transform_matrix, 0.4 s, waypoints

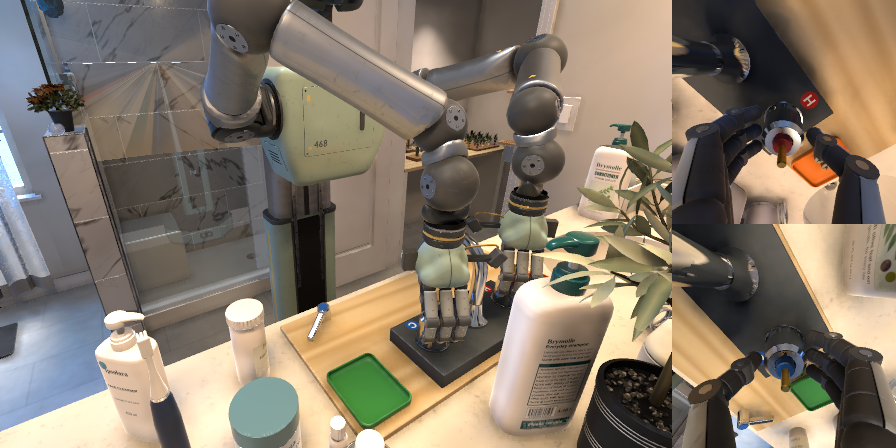R 556 -93 82, 1 -1 -100, 88 -48 1, 51, tips 0 -35 145, 23 33 146, 0 34 146, -23 33 146. L 557 111 83, 0 -1 -100, -71 70 -1, 51, tips 0 35 145, 23 -33 146, 0 -34 147, -23 -33 147. Base. Camera 863 -468 467, -77 48 -41, 53 85 -1
right matrix: 0.484 0.875 0.014 0.556 0.875 -0.484 -0.005 -0.093 0.002 0.014 -1.000 0.082; gripper: 0.051; thumb: 0.000 -0.035 0.145; index: 0.023 0.033 0.146; middle: 0.000 0.034 0.146; ring: -0.023 0.033 0.146
left matrix: -0.699 -0.715 0.001 0.557 -0.715 0.699 -0.007 0.111 0.004 -0.005 -1.000 0.083; gripper: 0.051; thumb: 0.000 0.035 0.145; index: 0.023 -0.033 0.146; middle: 0.000 -0.034 0.147; ring: -0.023 -0.033 0.147
base: 0.000 0.000 0.000

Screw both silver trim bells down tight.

right matrix: 0.486 0.874 0.014 0.556 0.874 -0.486 -0.005 -0.092 0.002 0.014 -1.000 0.082; gripper: 0.050; thumb: 0.000 -0.034 0.145; index: 0.023 0.032 0.146; middle: 0.000 0.032 0.146
left matrix: -0.702 -0.713 0.001 0.556 -0.713 0.702 -0.007 0.110 0.005 -0.006 -1.000 0.084; gripper: 0.049; thumb: 0.000 0.033 0.145; index: 0.023 -0.032 0.146; middle: 0.000 -0.031 0.147; ring: -0.023 -0.031 0.147
